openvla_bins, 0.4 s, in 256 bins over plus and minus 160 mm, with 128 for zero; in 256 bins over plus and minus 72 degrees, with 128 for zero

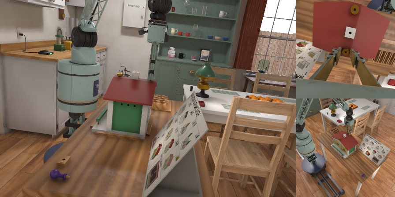R 16 -122 1195, -12 95 28, 2 -28 96, 39. Base. Camera 496, 11 -95 -28

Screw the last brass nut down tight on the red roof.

128 128 129 136 69 111 57 128 128 128
